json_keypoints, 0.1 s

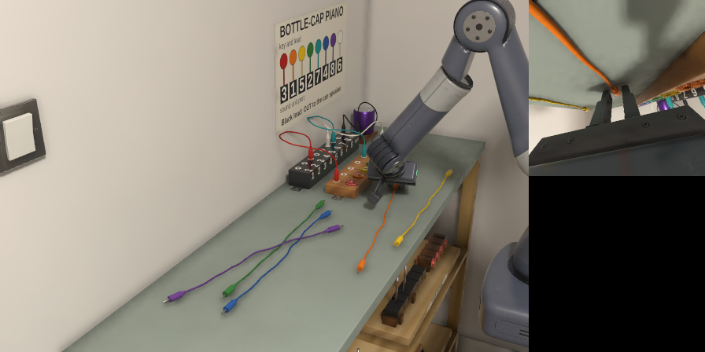R 442 -168 835, 11 -76 -64, 99 15 0, 20. Base. Camera 30 1211 1467, 46 -80 -40, -87 -49 -2
{"arm": {"points": [428.9, -77.1, 912.0, 422.7, -171.3, 835.4, 462.0, -165.5, 835.4]}, "base": [0.0, 0.0, 0.000]}

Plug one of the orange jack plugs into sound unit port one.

{"arm": {"points": [428.6, -77.4, 911.7, 432.2, -170.2, 835.0, 452.0, -167.3, 835.0]}, "base": [0.2, -0.2, 0.000]}
